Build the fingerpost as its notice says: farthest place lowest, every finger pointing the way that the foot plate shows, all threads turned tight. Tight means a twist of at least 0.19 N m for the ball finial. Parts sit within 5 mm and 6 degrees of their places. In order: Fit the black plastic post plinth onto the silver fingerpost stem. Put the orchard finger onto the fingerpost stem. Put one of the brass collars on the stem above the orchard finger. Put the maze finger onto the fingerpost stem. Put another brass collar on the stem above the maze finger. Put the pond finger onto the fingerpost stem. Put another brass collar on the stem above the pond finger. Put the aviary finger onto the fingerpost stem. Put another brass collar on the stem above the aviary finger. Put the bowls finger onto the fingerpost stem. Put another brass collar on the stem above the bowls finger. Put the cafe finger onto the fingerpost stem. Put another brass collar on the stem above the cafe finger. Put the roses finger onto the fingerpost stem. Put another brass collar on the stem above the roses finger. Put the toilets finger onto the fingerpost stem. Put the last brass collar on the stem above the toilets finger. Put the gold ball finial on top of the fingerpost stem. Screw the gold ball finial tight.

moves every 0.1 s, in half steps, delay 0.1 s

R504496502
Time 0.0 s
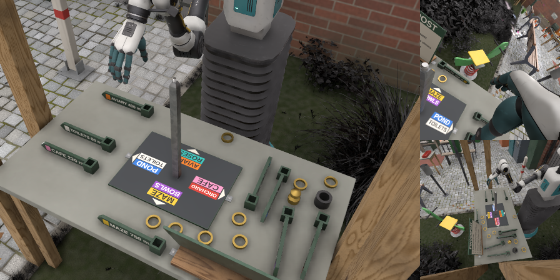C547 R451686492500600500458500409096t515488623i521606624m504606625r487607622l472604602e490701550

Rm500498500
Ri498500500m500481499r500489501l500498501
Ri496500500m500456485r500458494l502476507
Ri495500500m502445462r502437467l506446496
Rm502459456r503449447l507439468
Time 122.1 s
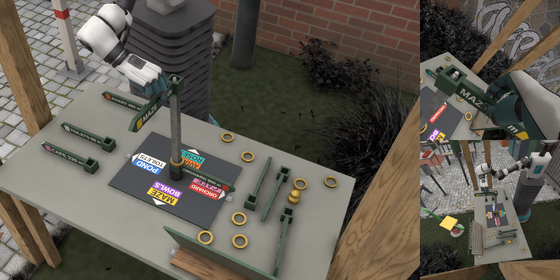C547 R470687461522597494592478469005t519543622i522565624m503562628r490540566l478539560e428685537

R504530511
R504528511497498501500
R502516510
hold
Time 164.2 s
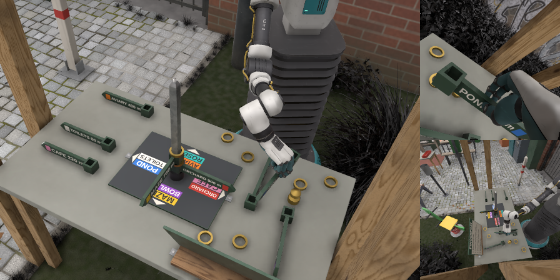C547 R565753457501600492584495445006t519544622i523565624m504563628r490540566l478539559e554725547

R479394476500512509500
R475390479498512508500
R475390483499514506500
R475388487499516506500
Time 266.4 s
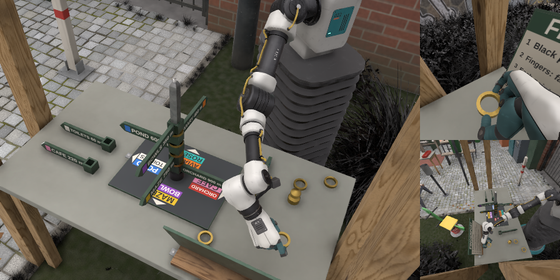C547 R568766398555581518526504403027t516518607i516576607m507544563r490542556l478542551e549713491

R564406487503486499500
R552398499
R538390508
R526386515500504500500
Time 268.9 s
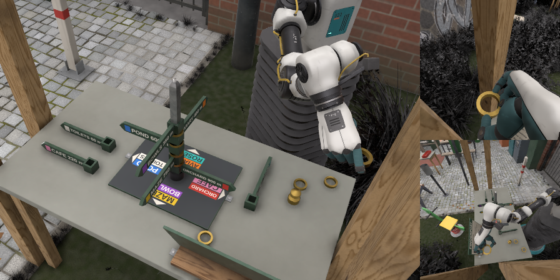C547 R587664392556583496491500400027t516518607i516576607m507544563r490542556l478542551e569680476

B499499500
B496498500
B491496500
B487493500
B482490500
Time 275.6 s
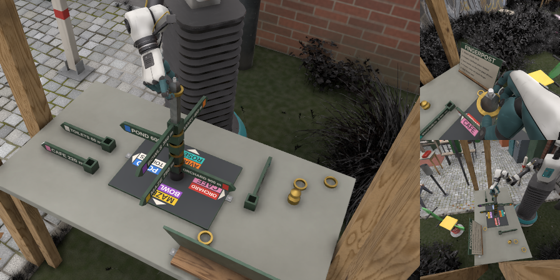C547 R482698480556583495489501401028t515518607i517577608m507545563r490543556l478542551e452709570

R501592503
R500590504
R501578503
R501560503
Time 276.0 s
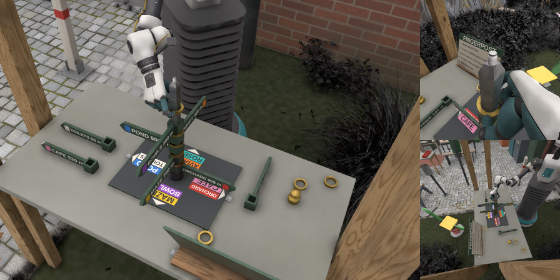C547 R482719480556583495489501401028t515518607i517577608m507545563r490543556l478542551e449720578

R501540503
R501518503
hold
hold
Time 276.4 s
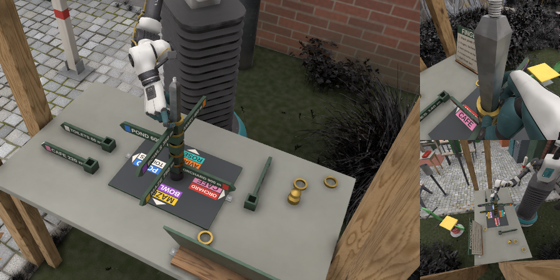C547 R482726480556583495489501401028t515518607i517577608m507545563r490543556l478542551e448722580

R503498504t501507498i501492498
Rt500502499i500497499
Rt500499500i500501500
Rt499497502i500503502
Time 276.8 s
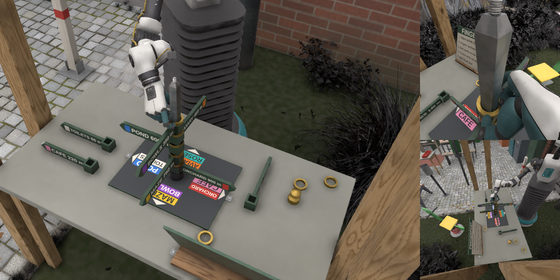C547 R482727480556583495489501401028t516518607i516577608m507545563r490543556l478542551e448722580

Rt498494505i499504505
Rt498493507i499506508m500499505r500498503l500498504
Rt500496505i499504506m500498507r500497504l500499503
Rt501498502i500501502m500498507r500499505l501498506
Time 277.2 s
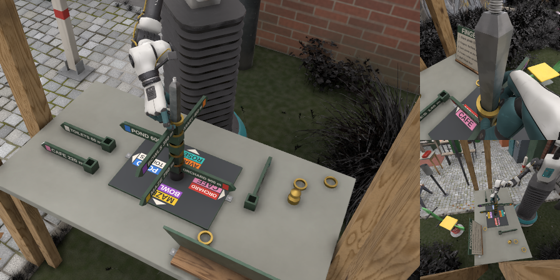C547 R482727480556583495489501401038t514511613i515583614m507545565r490542558l478541553e448722580

Rm500500506r500499503l501500503
R501492503m500500503l500500503
R499488502m500500503r500500502l500500502
R492474503m499500504r500500502
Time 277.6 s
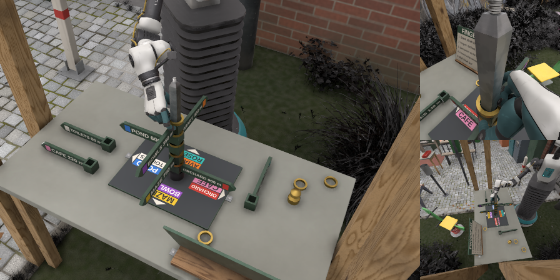C547 R482726480556583495489501401038t515510614i515583615m507543572r490540562l478540557e448722579

R478460504500502500500r500500502
R453454508501508503500m500500501r500500502l500500501
R431460508502514505500r500500502
R415490509503522508500r500500502
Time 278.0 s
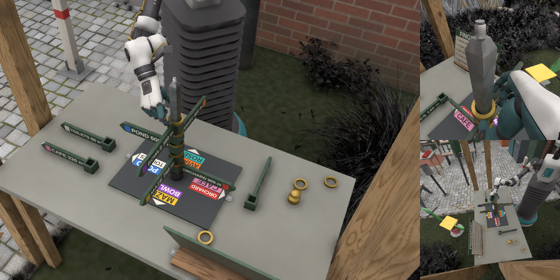C547 R476719480555583493486501401038t515510614i515583615m506543575r490540564l478540559e442719579

R406522509504528511500l501499501
R406544513504526513500
R405546515504520515500
R408546519504512515500
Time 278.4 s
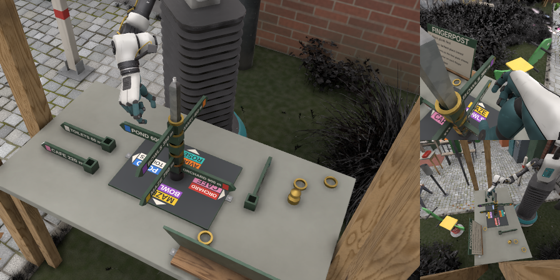C547 R456725482546588487469502405038t515510614i515583615m506543575r490540566l479539560e429719585

R407544521503508517500
R408544523503506517500
R409544526503504517500
R409546526503504517500
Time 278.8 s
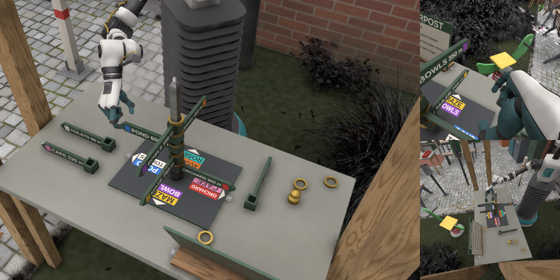C547 R437735486535593486463500407038t515510614i515583615m506543575r490540566l479539560e415716593

R409548526502506519500
R411550527502508519500
R413552526502508519500
R416552525500508518500
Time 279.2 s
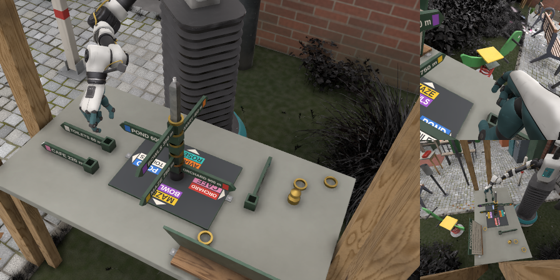C547 R418746491523596487460497409038t515510614i515583615m506543575r490540566l479539560e404711601

R416556525499510520500
R416558525501510521500
R420562525501508521500
R425560525500504522500
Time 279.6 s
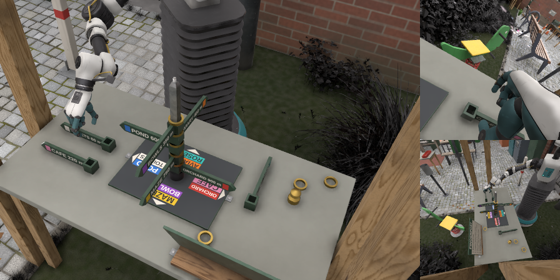C547 R400758495509599486455492411038t515510614i515583615m506543575r490540566l479539560e401711606

R434558525500502522500
R447546521500500518500
R463536515500498513500
R482518509498498508500
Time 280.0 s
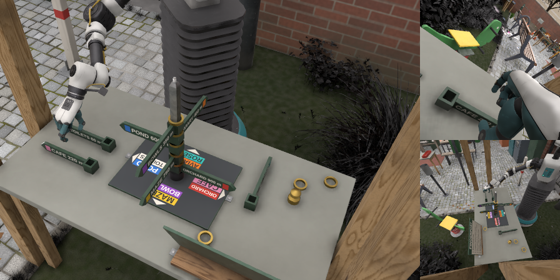C547 R386769500495599486456486412038t515510614i515583615m506543575r490540566l479539560e402715609

hold
R501496503
hold
hold
Rt500499501i500501501
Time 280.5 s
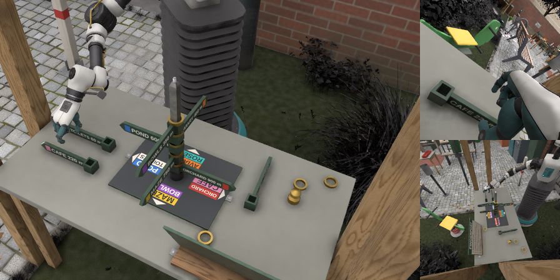C547 R385771500493599486456484411038t515510614i515583615m506543575r490540566l479539560e402715610

Rt501495505i501506506m499501511
Rt502488509i504515510m498513533
Rt499483508i504519507m499544547
Rt499484504i506514503m501558537
Rt500491501i505506500m502543516
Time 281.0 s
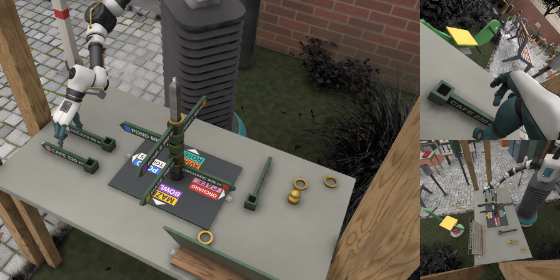C547 R385771500493599486456484411085t515493623i520604624m505581623r490540566l479539560e402715610

Rt500495500i504502500m502523501
Rm500510500
Rm500507500
R501498503t500504501i500496501m500494500
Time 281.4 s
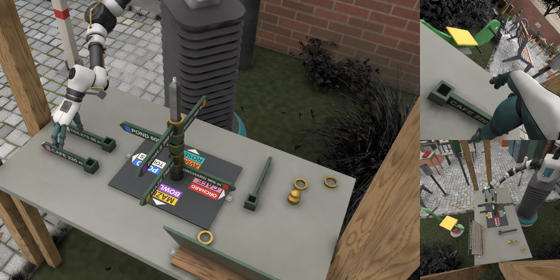C547 R385771500493599486456484411096t515488623i524606624m506605626r490540566l479539560e402715610

R498510499t500516501i500488501m500489500
R498528495i500487501m500488500
R497544492t500512500i500488500m500488500
R496552491t500511500i500489500m500488500
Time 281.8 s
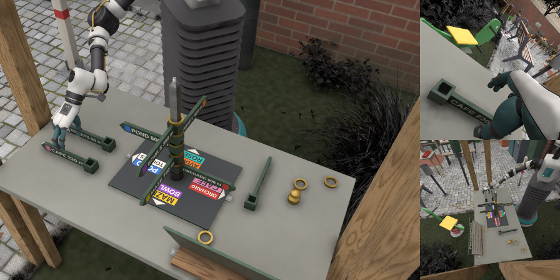C547 R384777499493599486456484411073t515504624i524592626m506592625r490540566l479539560e407720608

R497552492t500514500i500489500m500488500
R498548495t500514500i500489500m500488500
R500540496499502502500t500510500i500489500m500489500
R499530497t500501500i500498500m500498500
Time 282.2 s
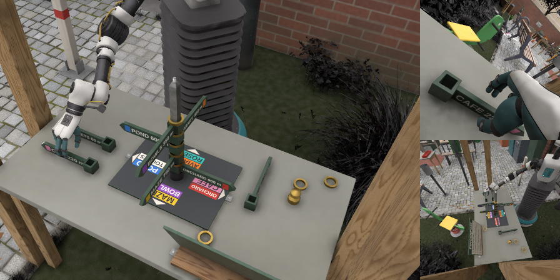C547 R383787497493599486456484412043t515519624i524578626m506576625r490540566l479539560e416725603

R500514500t501512498i500493499m500494498r500500498l500500498
R501502503500500500500t500500499i500498500m500498500r499500500l500500499
Rt500511498i499492499m500492499r500500499l500500499
Rt499497501i500499500m500500501r500500501l500500501
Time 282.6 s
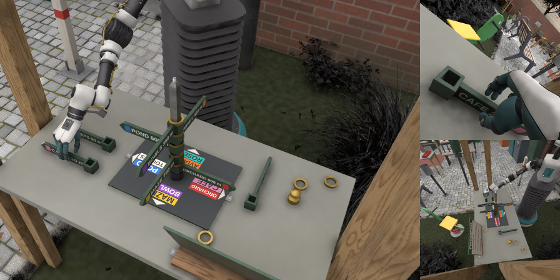C547 R383790497493599486456484412033t516524623i523573625m506572625r490540565l479539559e418726601

Rt500506500i500497500m500498500r500501500l500501500
Rt500507501i498494500m497493501r500500499
Rt502520497i498487496m497493501r500500499l500500499
Rt503522495i499487496m498493501
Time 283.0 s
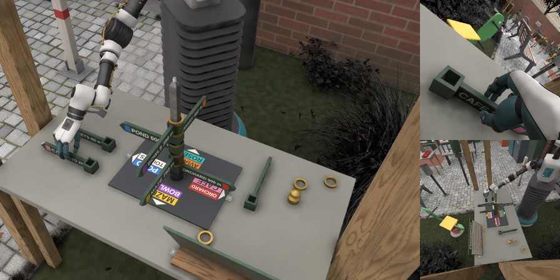C547 R383790497493599486456484412016t516534624i522564624m504565626r490540565l478540559e418726601

Rt504523493i500487495m500492500
Rt504524490i500487495m501492499
Rt504527487m501491499
Rt504527486m501490498
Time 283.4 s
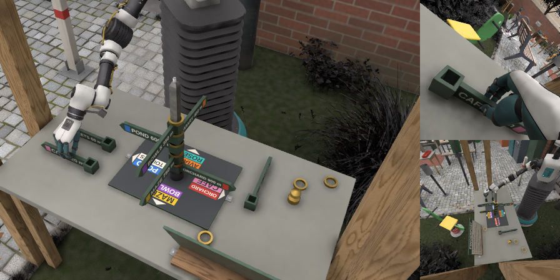C547 R383790497493599486456484412006t518541623i524563623m504563628r490540565l478539558e418726601

Rt503527486i498487495m500490497
hold
Rt503526486m500489496
hold
hold
